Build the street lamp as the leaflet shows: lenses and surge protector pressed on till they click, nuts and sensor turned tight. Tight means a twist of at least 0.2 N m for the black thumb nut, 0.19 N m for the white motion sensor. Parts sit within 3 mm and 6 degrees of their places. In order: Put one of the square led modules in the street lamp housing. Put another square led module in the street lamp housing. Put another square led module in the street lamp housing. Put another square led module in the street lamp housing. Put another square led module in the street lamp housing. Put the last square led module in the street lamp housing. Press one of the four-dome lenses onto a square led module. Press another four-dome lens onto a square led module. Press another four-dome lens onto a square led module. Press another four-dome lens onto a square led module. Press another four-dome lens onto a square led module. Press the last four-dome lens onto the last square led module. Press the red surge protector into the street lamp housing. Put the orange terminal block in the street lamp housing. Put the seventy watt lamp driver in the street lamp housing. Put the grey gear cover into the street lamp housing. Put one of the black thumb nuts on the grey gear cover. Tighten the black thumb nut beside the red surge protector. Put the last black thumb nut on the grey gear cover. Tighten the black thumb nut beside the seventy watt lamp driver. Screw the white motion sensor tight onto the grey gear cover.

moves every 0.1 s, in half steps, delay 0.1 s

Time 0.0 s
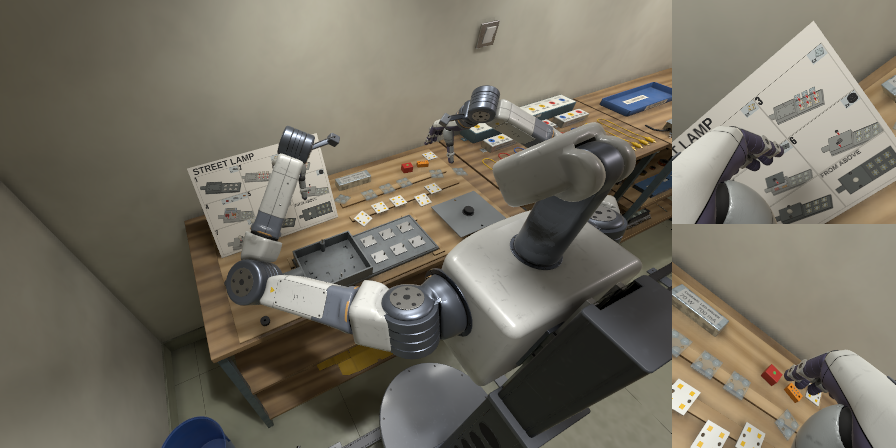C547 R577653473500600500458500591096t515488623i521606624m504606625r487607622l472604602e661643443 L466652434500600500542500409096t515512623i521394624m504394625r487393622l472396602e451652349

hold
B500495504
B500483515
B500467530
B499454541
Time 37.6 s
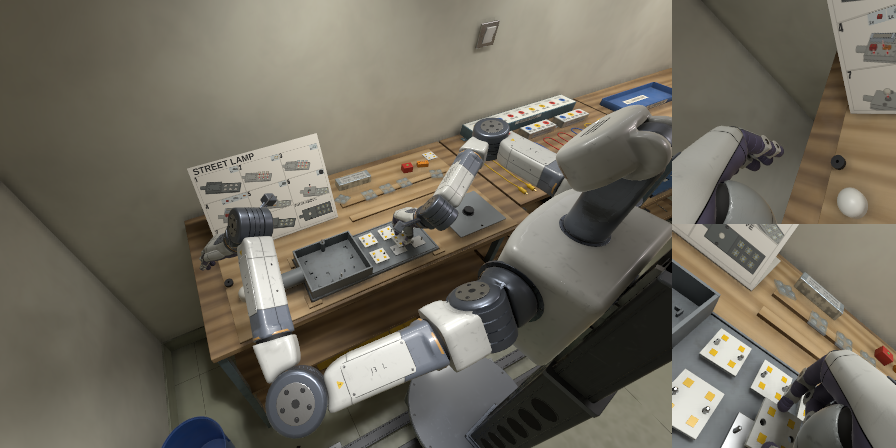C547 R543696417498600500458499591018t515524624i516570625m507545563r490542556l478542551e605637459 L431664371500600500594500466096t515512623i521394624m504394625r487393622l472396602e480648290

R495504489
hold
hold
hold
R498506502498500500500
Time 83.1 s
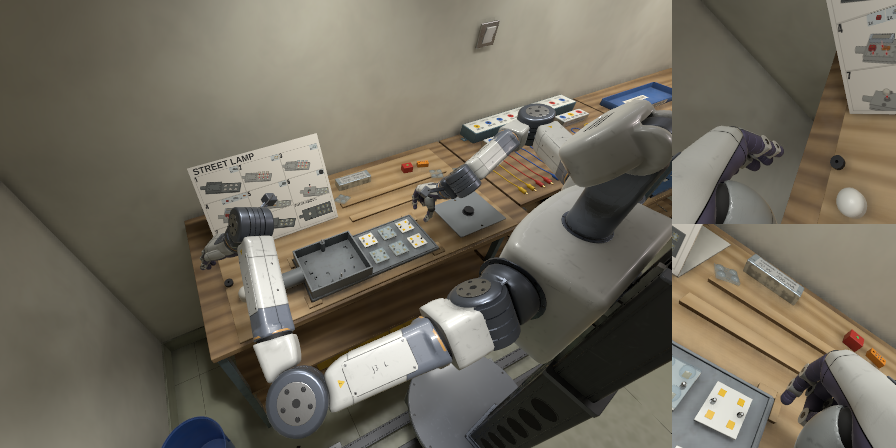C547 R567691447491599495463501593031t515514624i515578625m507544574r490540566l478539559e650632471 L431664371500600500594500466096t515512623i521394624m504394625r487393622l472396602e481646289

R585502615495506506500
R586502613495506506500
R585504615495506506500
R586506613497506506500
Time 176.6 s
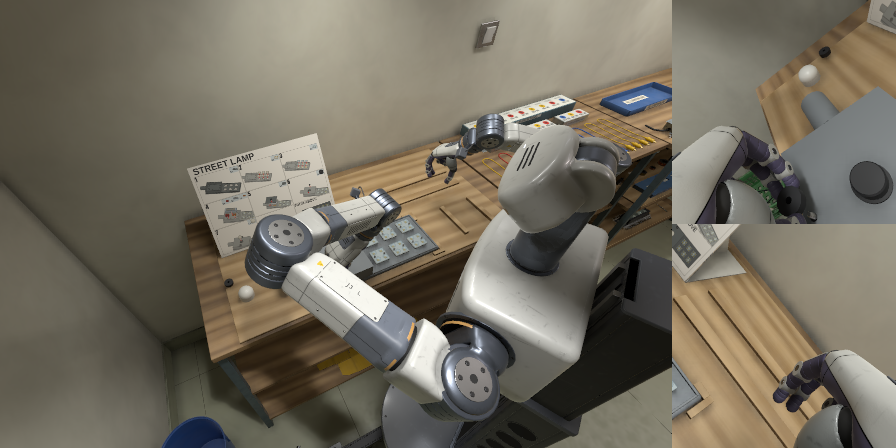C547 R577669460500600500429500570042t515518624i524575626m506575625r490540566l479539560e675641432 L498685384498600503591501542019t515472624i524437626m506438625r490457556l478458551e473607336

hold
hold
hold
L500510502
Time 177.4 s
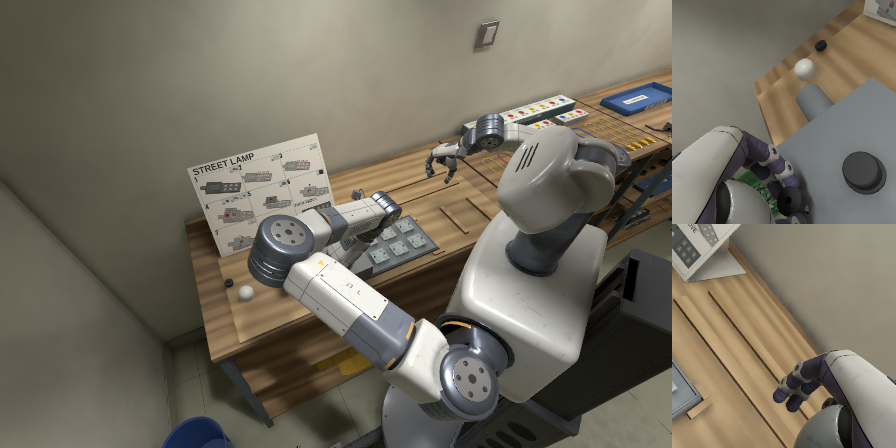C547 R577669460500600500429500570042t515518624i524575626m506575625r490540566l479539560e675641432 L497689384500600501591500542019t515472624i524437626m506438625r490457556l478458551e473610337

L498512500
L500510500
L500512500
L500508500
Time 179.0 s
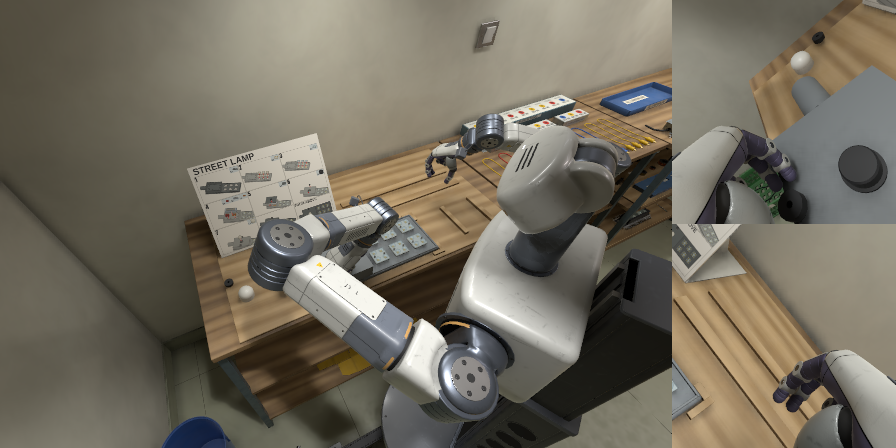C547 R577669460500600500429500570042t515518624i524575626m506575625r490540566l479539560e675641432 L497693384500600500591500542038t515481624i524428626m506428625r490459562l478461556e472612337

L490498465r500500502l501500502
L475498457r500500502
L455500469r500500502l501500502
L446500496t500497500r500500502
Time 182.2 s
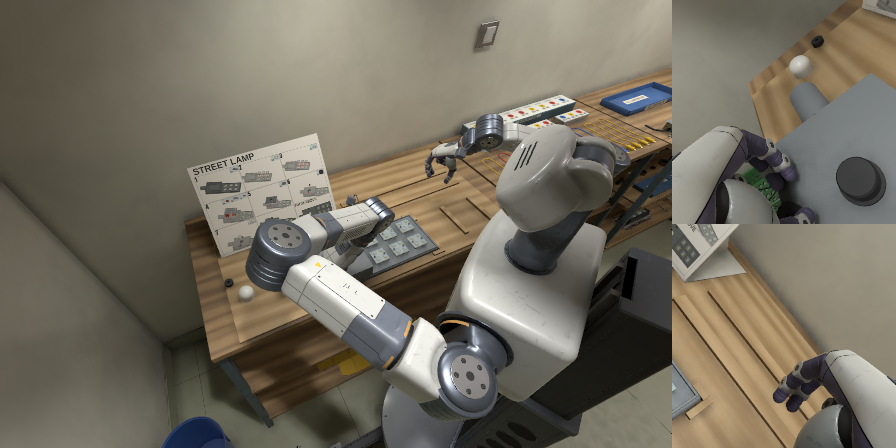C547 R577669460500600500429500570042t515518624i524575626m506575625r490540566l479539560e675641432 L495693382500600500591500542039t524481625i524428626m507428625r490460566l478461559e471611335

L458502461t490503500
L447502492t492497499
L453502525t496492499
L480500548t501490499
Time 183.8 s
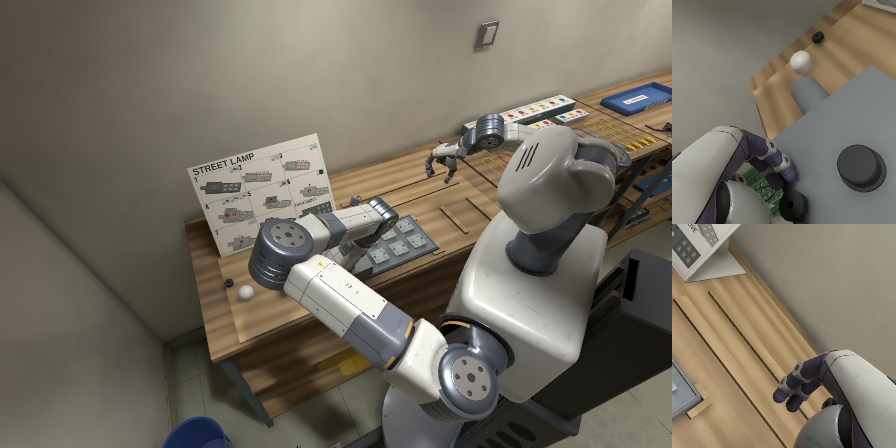C547 R577669460500600500429500570042t515518624i524575626m506575625r490540566l479539560e675641432 L497693384500600500591500542036t515479624i524428626m507428625r490460566l478461559e472612337

hold
hold
hold
L495500473
L487502452
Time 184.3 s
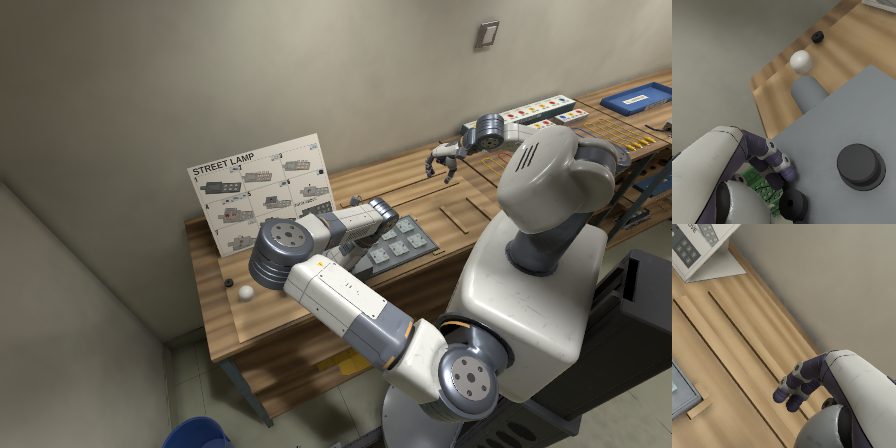C547 R577669460500600500429500570042t515518624i524575626m506575625r490540566l479539560e675641432 L497693384500600500591500542036t515479624i524428626m507428625r490460566l478461559e472612337

L465502454
L446502478
L446500512
L465500540
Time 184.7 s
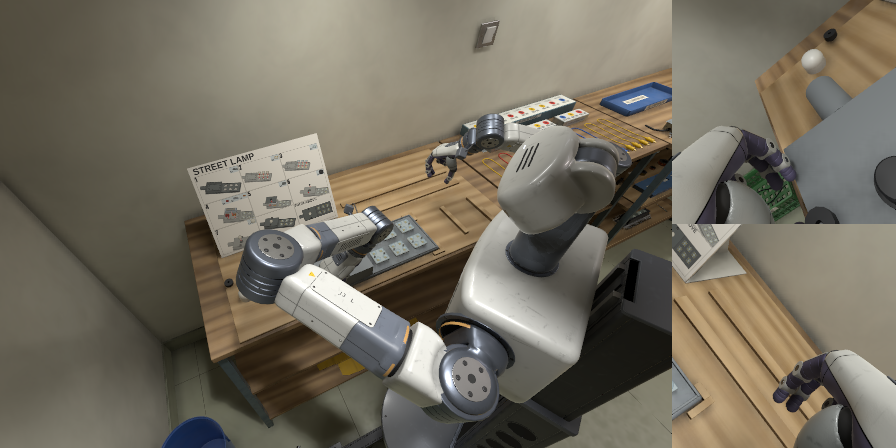C547 R577669460500600500429500570042t515518624i524575626m506575625r490540566l479539560e675641432 L489693377500600500591500542036t514479624i524428626m507428625r490460566l478461559e467611329

L500500552
L531502548t502502500
L552502522t502505501
L557502492t500509501e517498526
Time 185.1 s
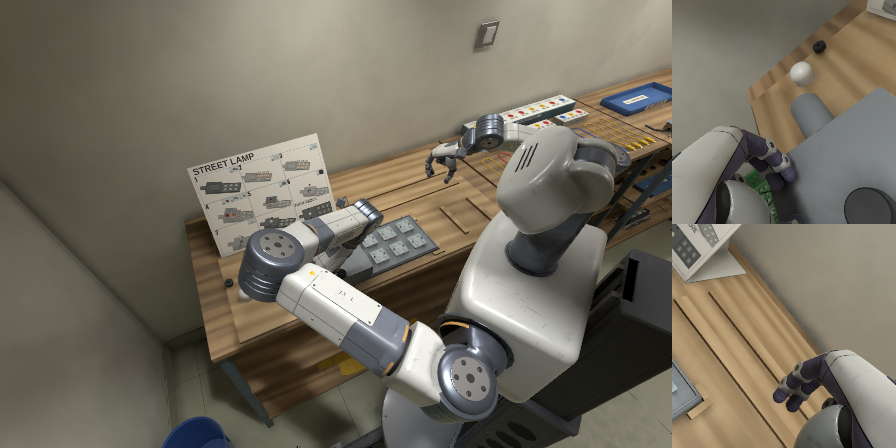C547 R577669460500600500429500570042t515518624i524575626m506575625r490540566l479539560e675641432 L489693385500600500591500542029t518471623i524428626m507428625r490460566l478461559e470613335

L541502462t496511501e500492498
L512500445t491511501e487490474
L475500451t490504500
L448500476t494499500
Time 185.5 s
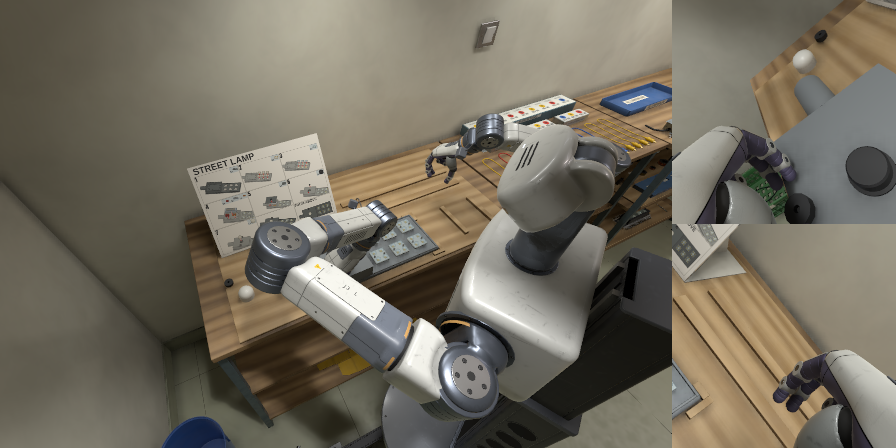C547 R578669460500600500429500570042t515518624i524575626m506575625r490540566l479539560e675641432 L495693379499600500591500542041t516484625i524428626m507428625r490460566l478461559e469612332

L448502510t497498500
L465500538t500496500
L502500553t504496500
L532500552t510498501
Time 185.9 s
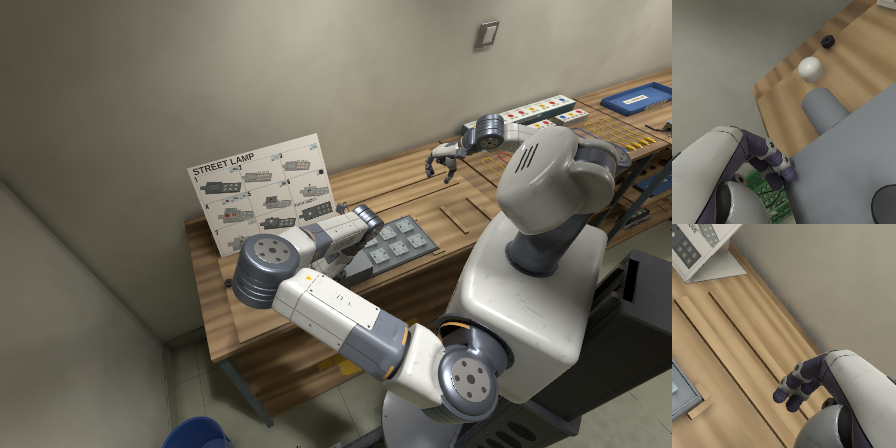C547 R577669460500600500429500570042t515518624i524575626m506575625r490540566l479539560e675641432 L486693380500600500591500542036t505478623i524428626m507428625r490460566l478461559e468612331

L555502528t511505502
L562504505t512514504e520500533
L551506494t509524505
Lt504535507
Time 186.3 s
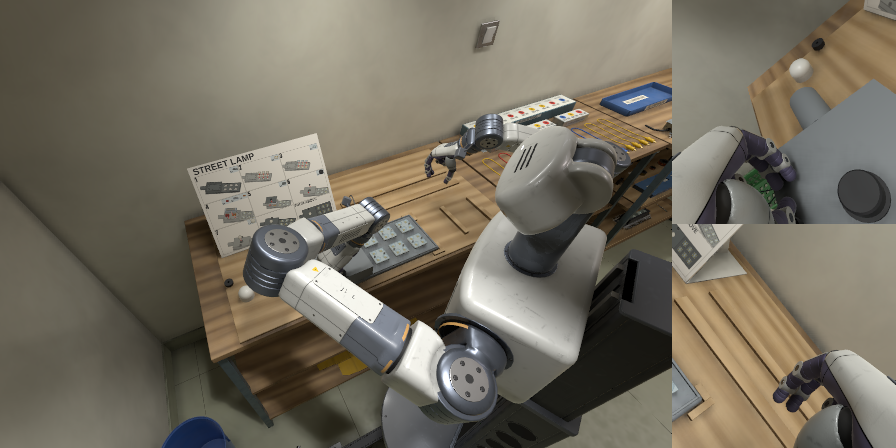C547 R576669460501600500429500570042t515518624i524575626m506575625r490540566l479539560e675641432 L493693384499600500590501543010t519452617i524428626m507428625r490460566l478461559e471612336

L526502503t500543508
Lt497549508
Lt495554506
L523502509t493559505
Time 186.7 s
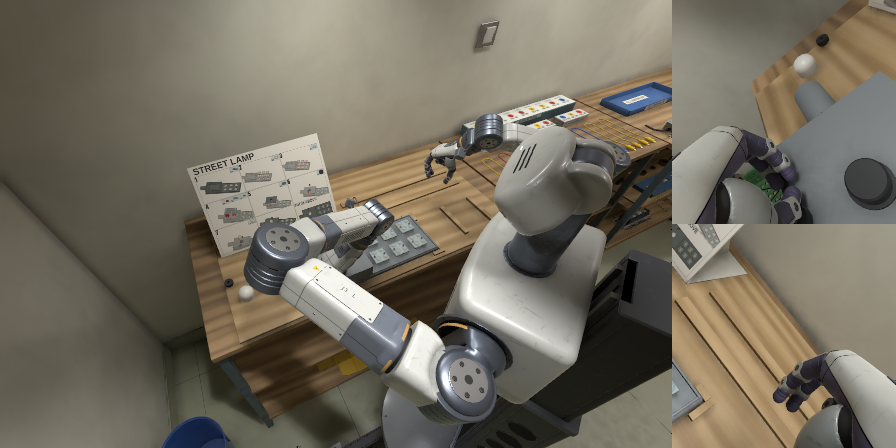C547 R576669459501600500429500570042t515518624i524575626m506575625r490540566l479539560e675641432 L493693382499600500590501544010t523452617i524428626m507428625r490460566l478461559e471612336

L507504507t492559504
L488504503
L472508501t493555502
L464510500t493548500
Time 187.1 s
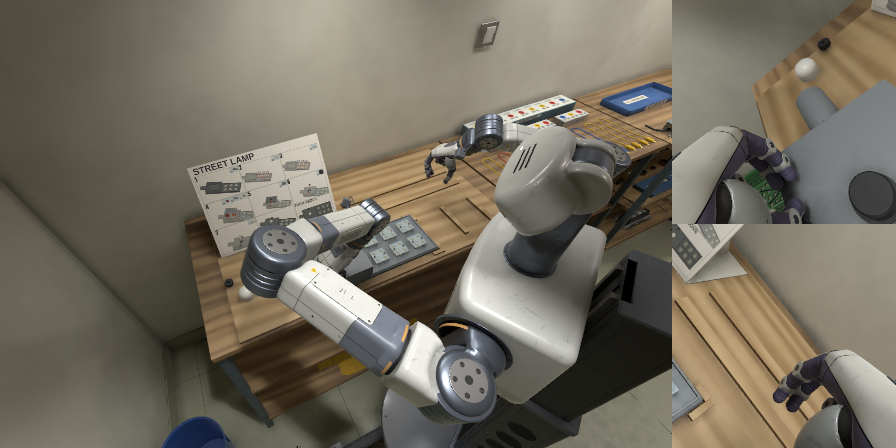C547 R577669459500600500429500570042t515518624i524575626m506575625r490540566l479539560e675641432 L489692382499600500590501543026t518468623i524428626m507428625r490460566l478461559e469612332

L484512516t495539498
L516508534t501529497
L548504538t501518497
L558498525t500500499
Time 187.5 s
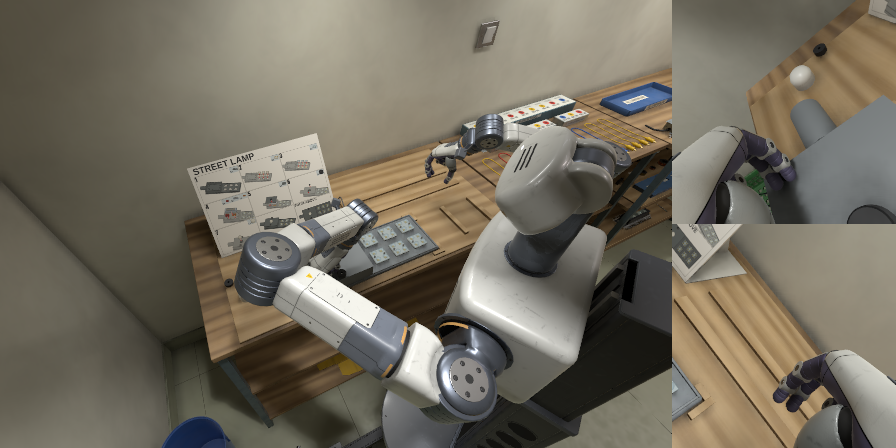C547 R577669460501600500429500570042t515518624i524575626m506575625r490540566l479539560e675641432 L487693386500600500591500542063t515505624i524428626m507428625r490460566l478461559e470613335

L551500498t500478501e517494524
L539502476t500475501
L523502474t500479500
L512498487
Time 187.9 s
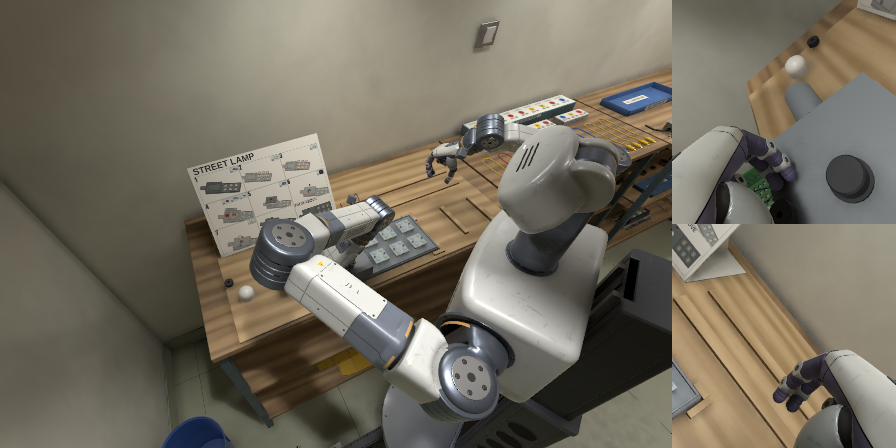C547 R577669460500600500429500570042t515518624i524575626m506575625r490540566l479539560e675641432 L496693385500600500591500542043t515486624i524428626m507428625r490460566l478461559e472613338

hold
L500500500
hold
hold
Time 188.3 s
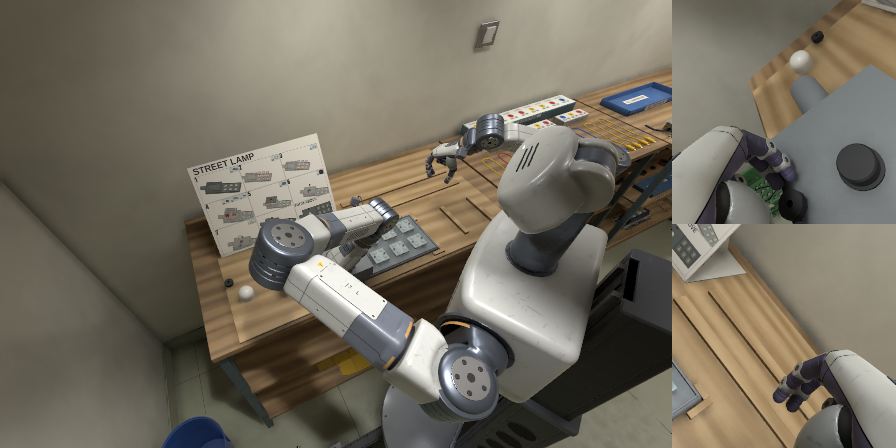C547 R577669460500600500429500570042t515518624i524575626m506575625r490540566l479539560e675641432 L497693384500600500591500542036t515479624i524428626m507428625r490460566l478461559e472612337

hold
L498500500
hold
hold
L500502500
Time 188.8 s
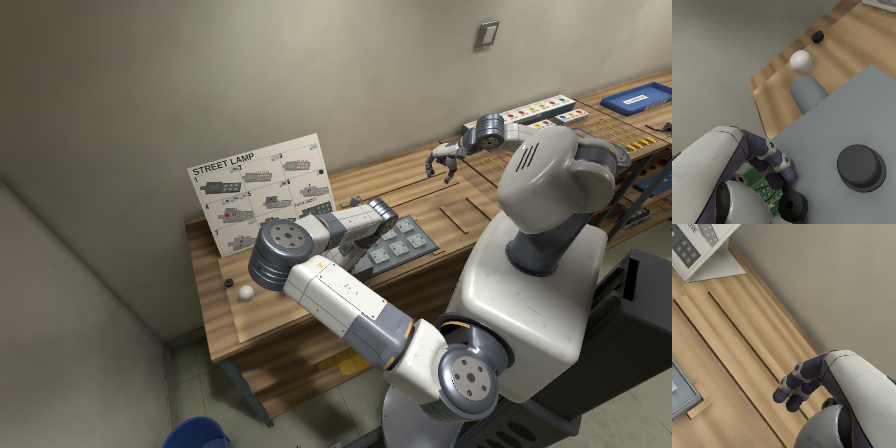C547 R577669460500600500429500570042t515518624i524575626m506575625r490540566l479539560e675641432 L496693384500600500591500542036t515479624i524428626m507428625r490460566l478461559e472612337

hold
hold
L504500502500502500500t500498500i500506500m500504500
L508502503500504498500
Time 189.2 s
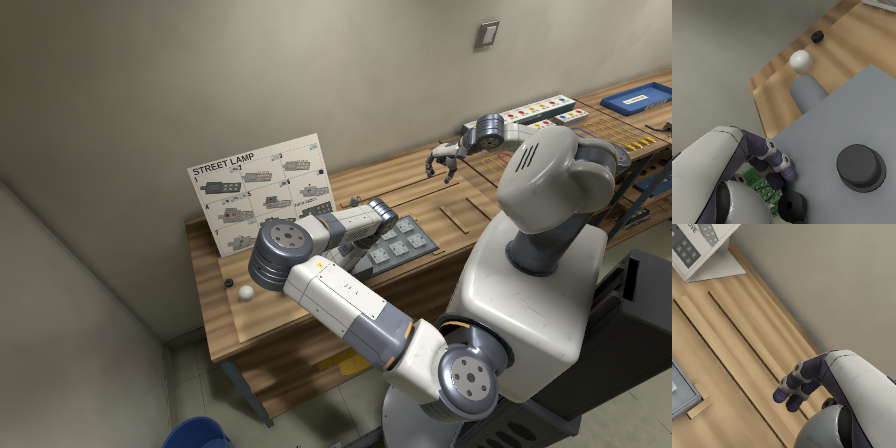C547 R577669460500600500429500570042t515518624i524575626m506575625r490540566l479539560e675641432 L496693384500600500591500542035t515479624i524429626m507428625r490460566l478461559e472613337

L508502503500506498500t500497500i499506500m500504500
Lt500497500i499506500m500504500
L500500500500504500500t500497500i500506499m500504500
L500500500500510500500t500496500i500506499m500504500
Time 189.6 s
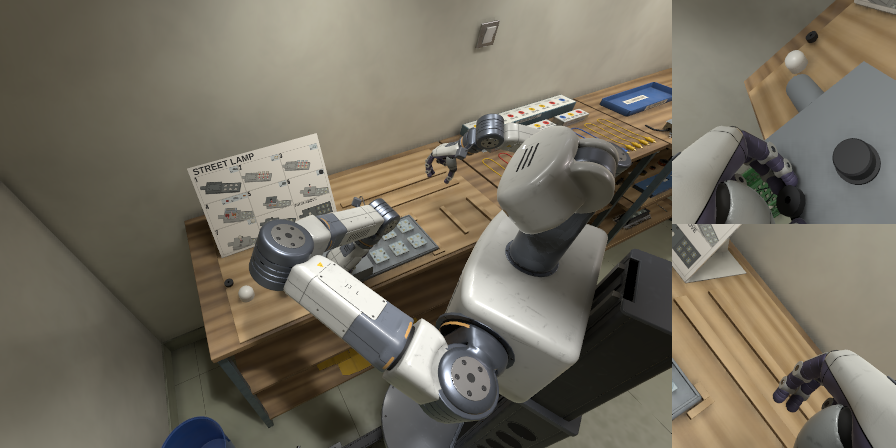C547 R577669460500600500429500570042t515518624i524575626m506575625r490540566l479539560e675641432 L497694384500600500592500539026t515475624i524435626m506434625r490460566l478461559e472613338

L500500500500532500500t500496500i500501499m500505500
L502500500500558500500t500496500m500505500
L502500500500574500500t500501500i500501500m499500500
L502500500500576500500t500490498i499507499m500504498r500500499l500500499e481476458
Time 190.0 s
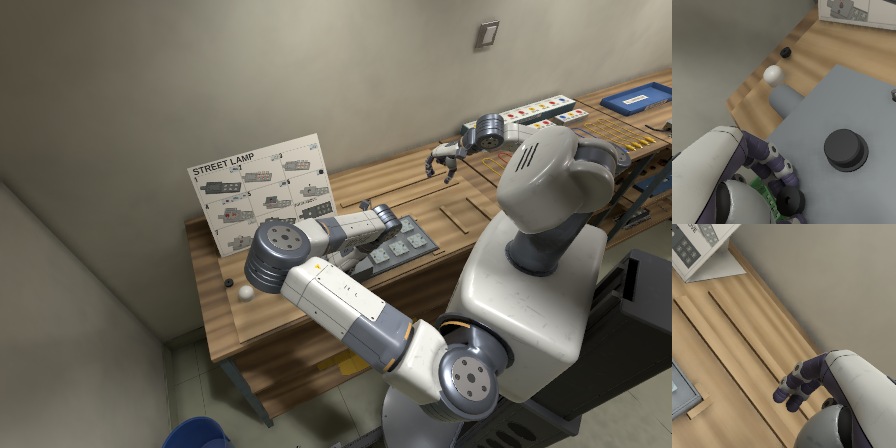C547 R577669460500600500429500570042t515518624i524575626m506575625r490540566l479539560e675641432 L497694384500600500600500507022t516473624i524435625m506437626r490460566l478461559e470610333

L500500500500576500500t501480494i498513497m500509496r500500497l501500497
L500500500500576500500t501481494i498511496
L502500502502568500500t500481494i498512496r500500497l501499497e480486447
L504500502502558498500t499479492i498515495m499507496r500500497l501499497
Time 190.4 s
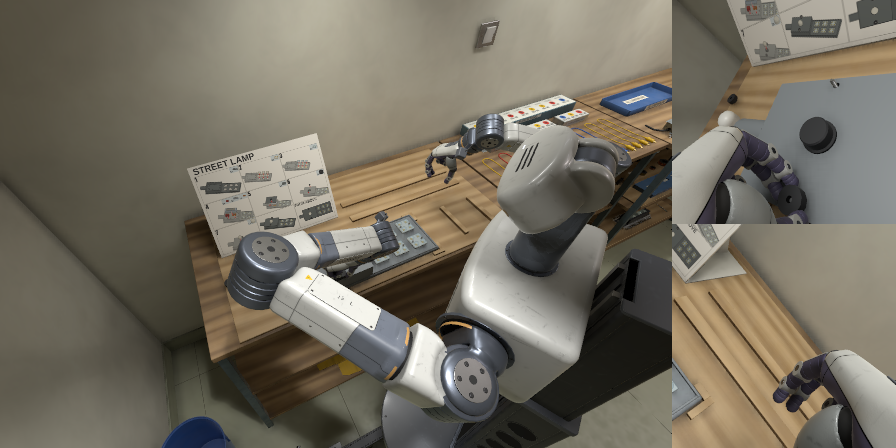C547 R577669460500600500429500570042t515518624i524575626m506575625r490540566l479539560e675641432 L497694384500600500591500459017t520470624i523435626m506440624r490460563l479461556e466607323

L504500504500554498500t497476491i498517494m499508496
L504500504500550500500t496474490i498518494m500509496r500500497l500500498
L504500504500540500500t494475490r500499497l500500498
L504500502500528498500t493475490l500500498
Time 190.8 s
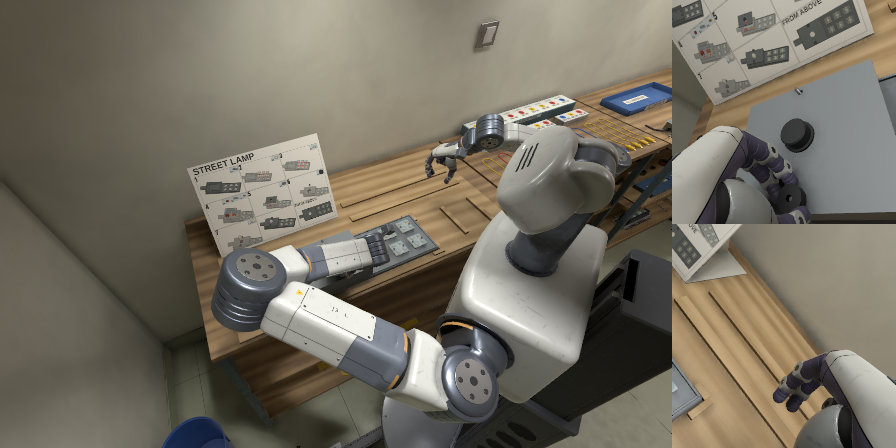C547 R577669460500600500429500570042t515518624i524575626m506575625r490540566l479539560e675641432 L497694383500600500573500432015t523468623i524436626m505442624r490460559l479460554e463606315

L504500504500520498500t491475489m501507496r500499497l500499498e496496481
L502500502500498500500
Lt489475490r500499498
hold
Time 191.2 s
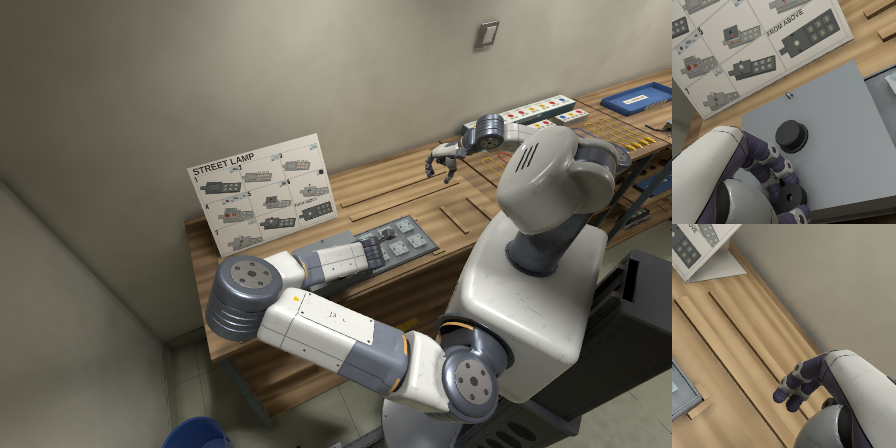C547 R577669460500600500429500570042t515518624i524575626m506575625r490540566l479539560e675641432 L497694383499600500571500430015t522468623i524435626m505441624r490459557l478459552e463606314

Lt489476489r500499499l500499499
hold
L502500502500502500500t488476489r499499499
L502500502500514500500
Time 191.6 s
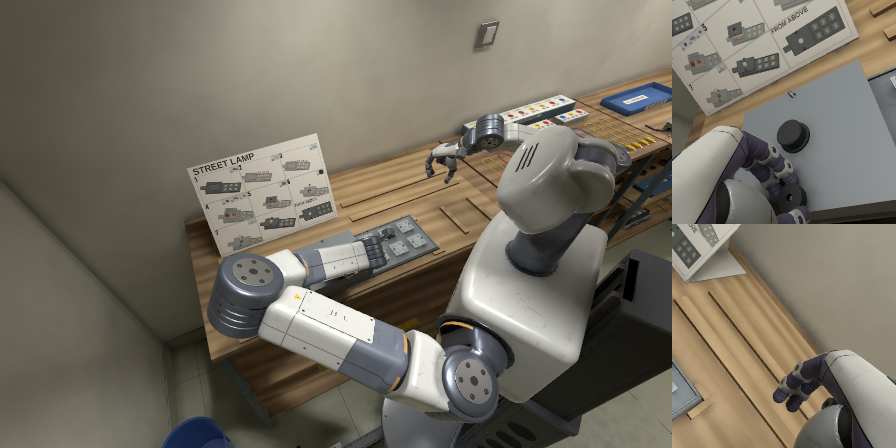C547 R577669460500600500429500570042t515518624i524575626m506575625r490540566l479539560e675641432 L497694384499600500571500430015t521469623i524436626m505441624r490458556l478458551e463606314

L502500502498530500500
L502500502498530500500t488475490m501508497
hold
hold
